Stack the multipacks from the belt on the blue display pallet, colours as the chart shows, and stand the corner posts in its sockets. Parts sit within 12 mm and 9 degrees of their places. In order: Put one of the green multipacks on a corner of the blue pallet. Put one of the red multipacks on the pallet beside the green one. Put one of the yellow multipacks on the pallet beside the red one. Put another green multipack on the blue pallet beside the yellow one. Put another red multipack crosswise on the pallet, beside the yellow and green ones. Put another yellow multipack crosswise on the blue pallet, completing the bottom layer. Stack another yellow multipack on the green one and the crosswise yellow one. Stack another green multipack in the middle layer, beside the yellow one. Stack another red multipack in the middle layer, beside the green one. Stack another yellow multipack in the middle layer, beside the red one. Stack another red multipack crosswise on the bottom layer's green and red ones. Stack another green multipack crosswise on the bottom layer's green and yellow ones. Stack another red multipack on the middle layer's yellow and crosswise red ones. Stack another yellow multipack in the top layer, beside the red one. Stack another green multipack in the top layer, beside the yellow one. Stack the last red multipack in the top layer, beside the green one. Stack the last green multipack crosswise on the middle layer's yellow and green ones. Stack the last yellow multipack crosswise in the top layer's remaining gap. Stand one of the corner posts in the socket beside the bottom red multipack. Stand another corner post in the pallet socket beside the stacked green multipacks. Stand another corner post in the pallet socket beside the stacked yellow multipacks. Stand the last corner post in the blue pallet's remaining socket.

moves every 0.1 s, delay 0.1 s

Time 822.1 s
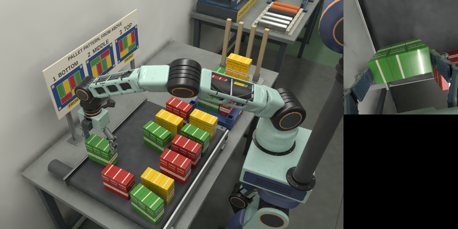C543 R434734454500600500588500453113e513635431

R520462540
R526473548
R529479550500501500500
R532484550
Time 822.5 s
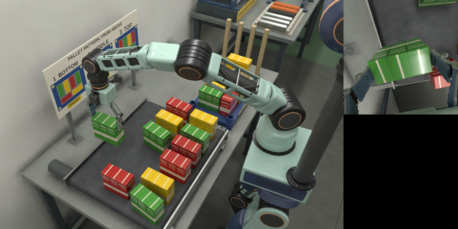C543 R442717470500600500588500453113e520623437

R533487549
R535490548e511487516
R537492548
R539494546
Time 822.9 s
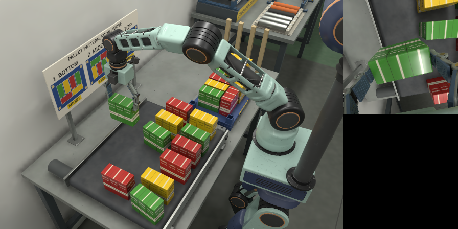C543 R456712492500600499588500452113e525616446

R541495545
R543496544500501499500
R542497542
R545498541501501499500
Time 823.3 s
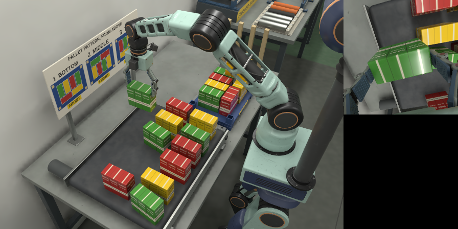C543 R473711512500600499588500452113e531611454

R546498539501501500500
R548498538
R548499536
R550500535
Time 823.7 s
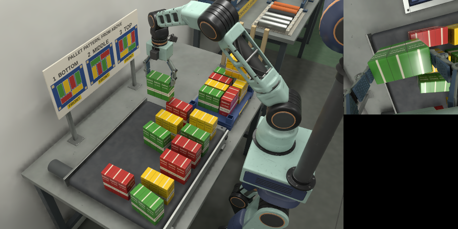C543 R493711529500600500587500451113e538607462

R552500533
R553500531500501500500
R552501528
R552501526
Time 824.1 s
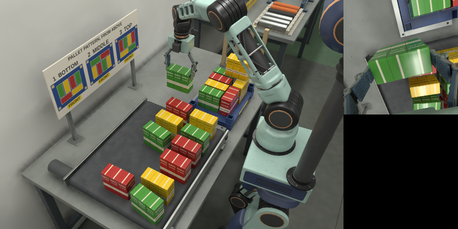C543 R515712544499600499587500451113e545605471

R555501526
R556501524500501499500e513500517
R556502522e513501517
R556502519e516501517
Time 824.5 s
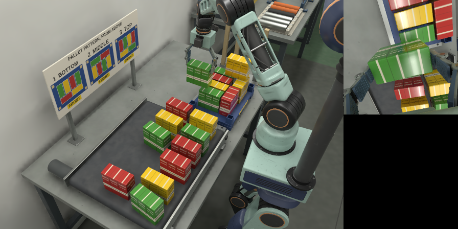C543 R538714556499600499587500450113e551605479

R558502518
R559503516501501500500
R555504513
R544504509
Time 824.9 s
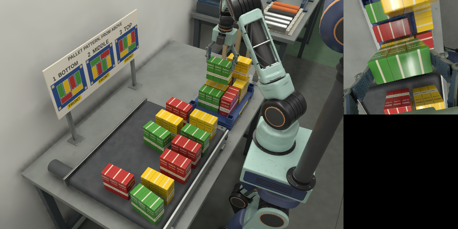C543 R563716564499600499586500450113e559605487

R528503504
R513501501
hold
R499498500
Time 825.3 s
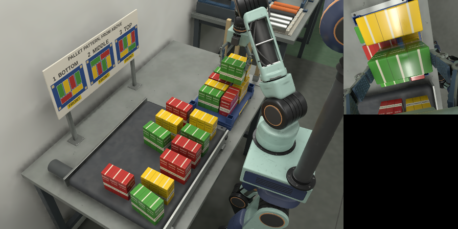C543 R577718567499600500586500449113e564606491

hold
hold
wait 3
R500497499
hold
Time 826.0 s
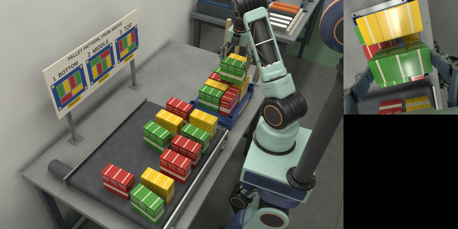C543 R577718567500600500586500449113e564606491

hold
hold
R503503505
R505508509
R505512508
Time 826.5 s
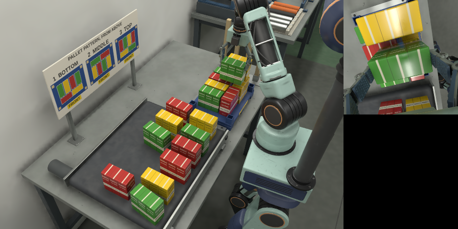C543 R577719568500600500586500449113e564607492

R503511504501500500500
R501506501
R501503500500500500510
hold
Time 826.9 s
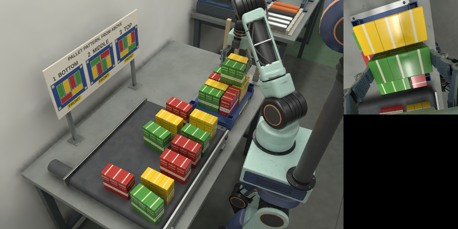C543 R578724570500600500586500449113e564609496

hold
R500501499
R500499499
R500489500
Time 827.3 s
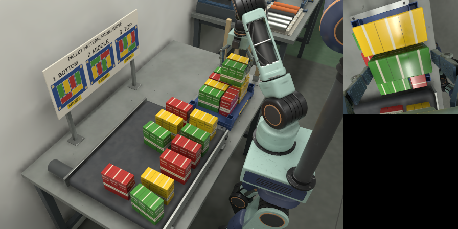C543 R579724570500600500586500450124e564610496

R498479498
R491478490
R481482480
R470490467
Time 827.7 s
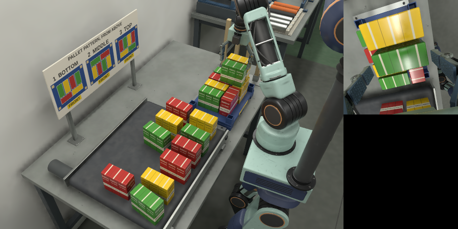C543 R577717568499600500586501449124e565606492

R462498458500501500504
R459503452
R460504450
R463505450
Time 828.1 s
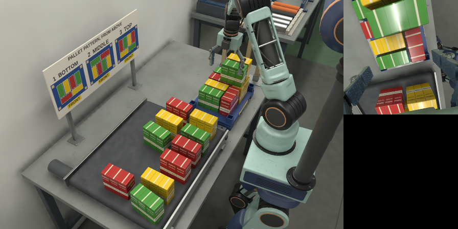C543 R562715551500600501586501449128e562598477

R463506449
R465507448e498490469
R466507447
R467507447
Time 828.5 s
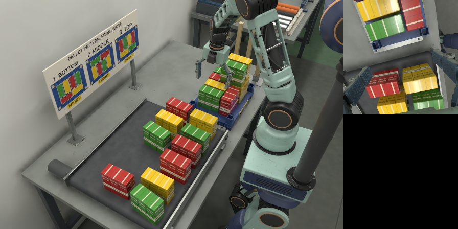C543 R546718529500600501586501449128e561592462

R468507447
R468508445498501500500
R470508444
R471508443
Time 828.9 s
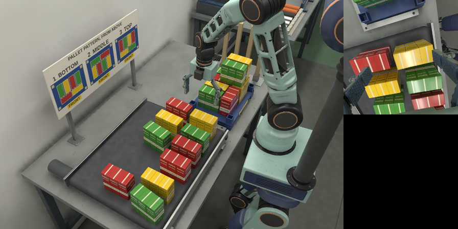C543 R533721505500600501586500448128e563589450

R473508443
R474509442
R475509442
R477509442
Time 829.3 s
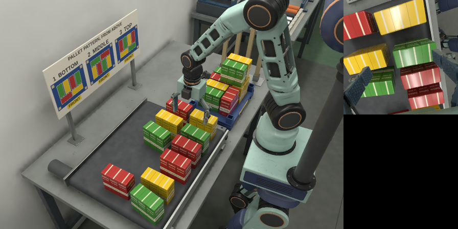C543 R521725480501600501585500448128e563588441

R478509441
R480510442
R482510444
R486510455
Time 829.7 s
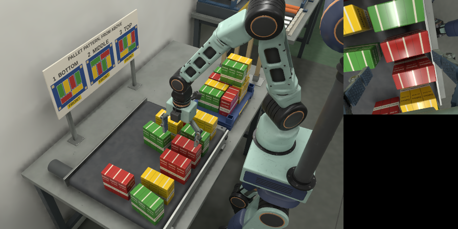C543 R512729454501600501585500448128e560590432

R491509469
R496505486
hold
hold
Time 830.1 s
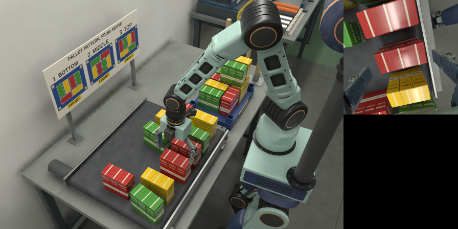C543 R508733440501600501585500448128e557592425

hold
hold
hold
R500509501
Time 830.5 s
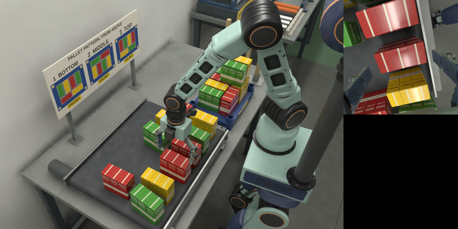C543 R508733440500600500585500448128e557592426

R501517501
R501521501
R500519500
R500513500
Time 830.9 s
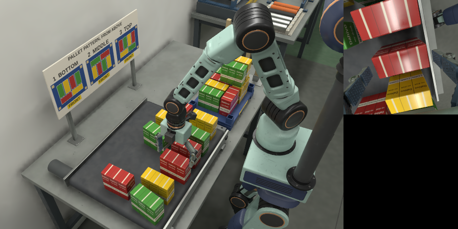C543 R508739440500600500585500448128e552595425

R500507500500500500472
hold
hold
hold
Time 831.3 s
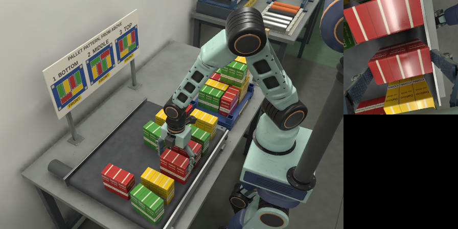C543 R508743440501600500585499448117e549597425

hold
hold
R500498500
R500488500
R500473500
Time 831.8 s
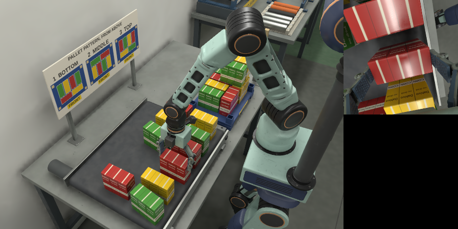C543 R508743440501600500585499448113e549597425

R500455499
R500442500
R499442501
R499451506
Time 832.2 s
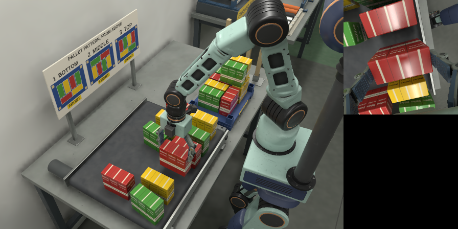C543 R508726440500600500585500448113e564589427

R497466523
R494475542
R496485555499500500500
R498491562
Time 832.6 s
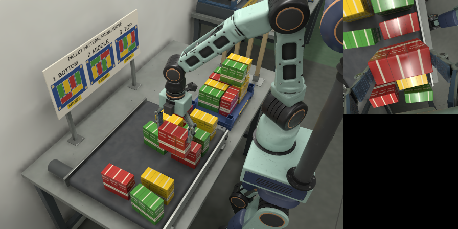C543 R507709450501600500586499448113e573585434

R503495563
R506497563
R511500562
R514501562e481507512
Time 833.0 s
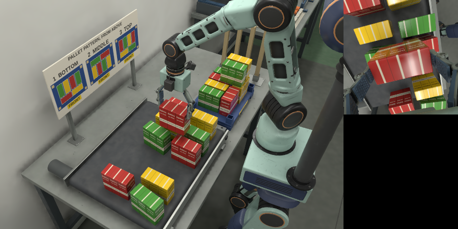C543 R507707477501600498586499448113e567587438

R519501560502500501500e483508514
R524501559e485507519
R528502556e488507523
R531503554
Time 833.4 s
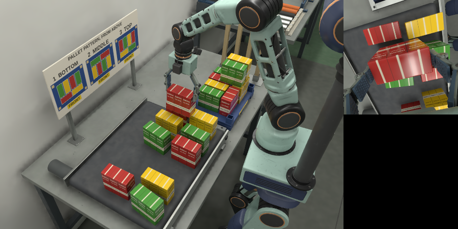C543 R515709503500600499586500448113e559590445

R536504551501499499500
R540504549
R542504545501500500500
R545504542
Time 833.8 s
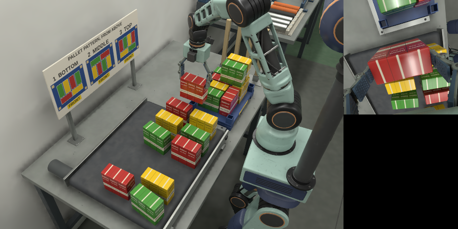C543 R530711526500600499586499449113e555594458

R548504539
R551505536
R553505533
R553506529
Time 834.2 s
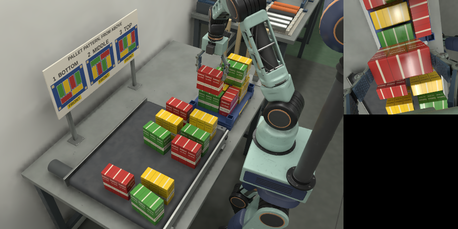C543 R550714544499600499586500449113e557597471

R543506521
R529505512
R513502504
hold
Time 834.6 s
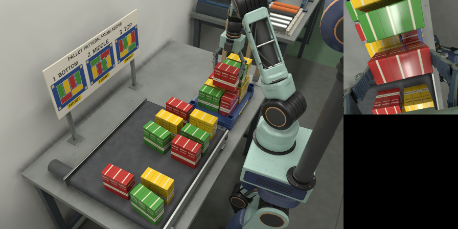C543 R568718554499600499586500449113e561600481

R500498500
hold
R500498500
hold
R501501502500499500500
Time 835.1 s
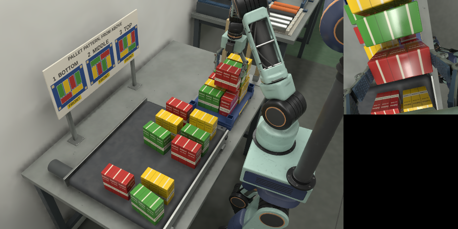C543 R569718554500600499586500449113e561601481

R504506507501499500500
R506510509
R504511506
R502508503
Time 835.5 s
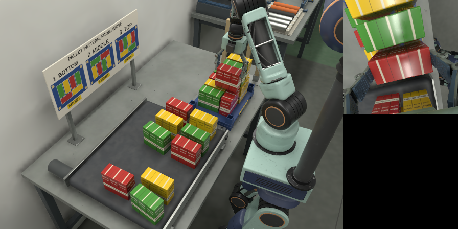C543 R571721556500600500586500450113e561602484

R501504500
R500502499500500499510
hold
hold
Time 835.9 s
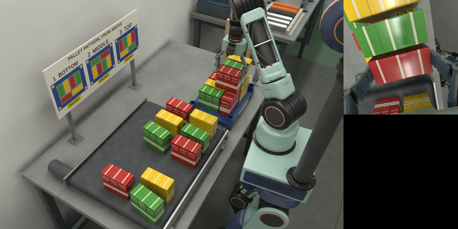C543 R571724557500600500586500450114e560604486

hold
R500494500
R500484500
R495478495
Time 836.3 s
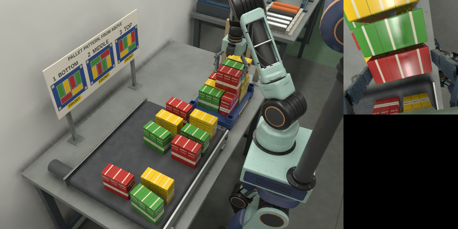C543 R571723557501600500586500450124e560604486

R486479486
R475486474500500500500
R465494463
R460500456500500500504e495488465
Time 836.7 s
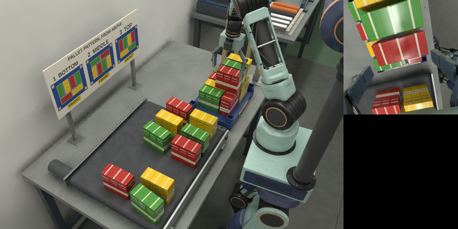C543 R565715551500600501586500450124e561598477

R458503452e496489465
R460504451499500500500e500490467
R461505450e502491470
R463505450
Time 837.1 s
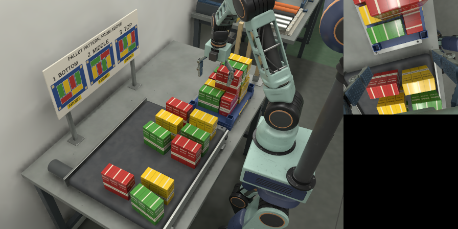C543 R548716531500600501586500450128e560593461

R463506449
R464506448
R465506447499500501500
R467507447
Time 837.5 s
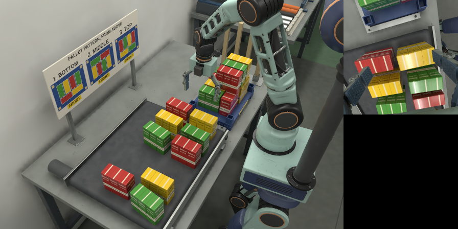C543 R532718508501600501586500450128e561590449

R468507447
R469507446
R470507446
R471507445
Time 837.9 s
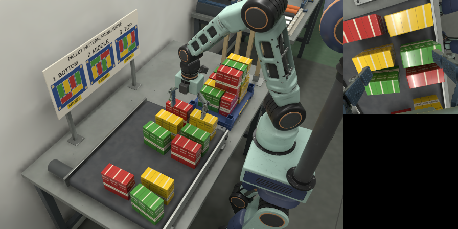C543 R518721485500600501586500449128e562589440

R472507444
R473508443
R475508444
R476508443498500500500e491508474
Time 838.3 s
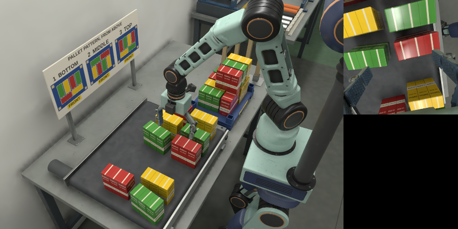C543 R506725460501600501586500449128e559591431

R477508442
R478509442499500501500
R480509443
R484509450
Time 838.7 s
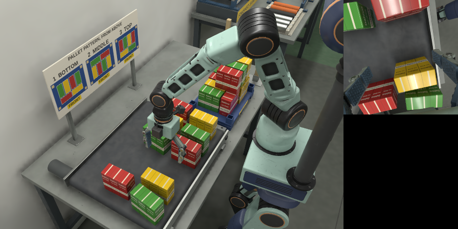C543 R497729435501600501586500449128e554595419

R489510462
R494507478
R497503492
hold
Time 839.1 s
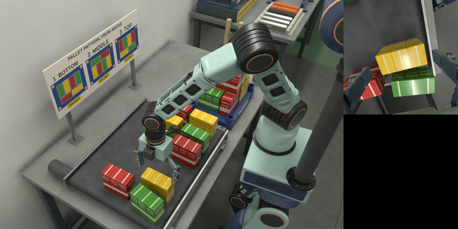C543 R492733418501600501586500449128e552599410

hold
hold
hold
R501508500
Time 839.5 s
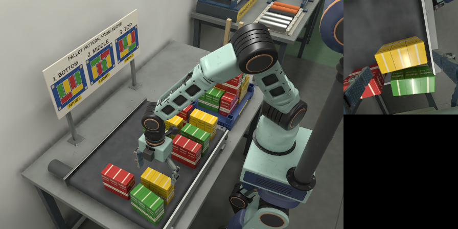C543 R491733417500600500586500449128e552599411

R501517499
R500522500
R500520501
R500513500
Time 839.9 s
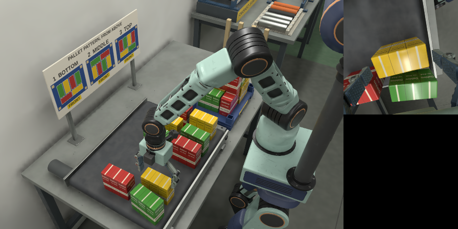C543 R492739417500600500586500449128e548602409

R500507500500500500472
hold
hold
hold
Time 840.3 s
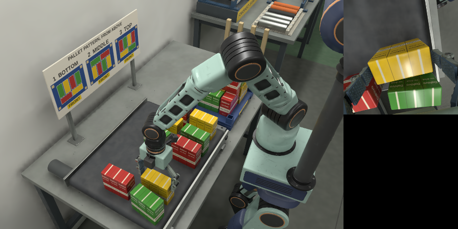C543 R492743417500600500586500449121e545604409

hold
hold
R500498500
R500489500
R499476501
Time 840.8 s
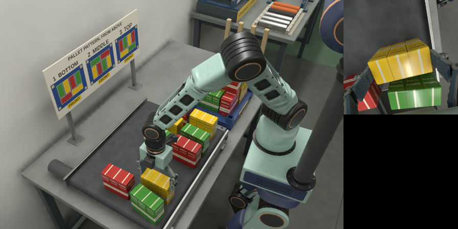C543 R492743417500600500586500449113e545604409

R497459507
R495449517
R490451532
R488461545
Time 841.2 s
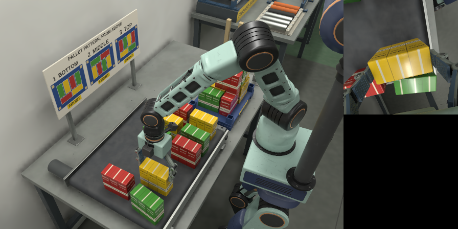C543 R490728421500600500586500449113e554597413

R488472554
R491478557
R494482560
R496486559
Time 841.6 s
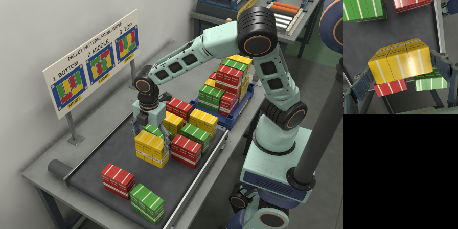C543 R485715443501600499586499449113e554594423

R500490560
R505492560
R510493559
R514494558e493503519
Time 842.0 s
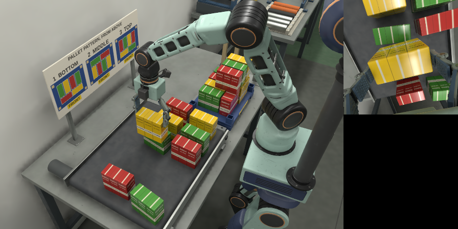C543 R485710469501600499586499449113e550595432

R518496557e494502519
R524497557e496502522
R529497553
R534498550
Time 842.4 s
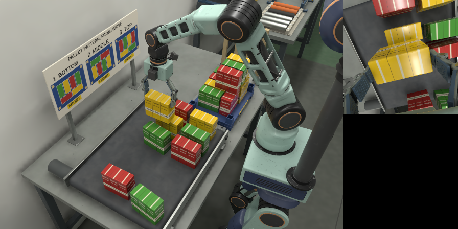C543 R492709494500600499586499449113e547596442

R538499546
R541500544501500500500
R546501541
R549501537
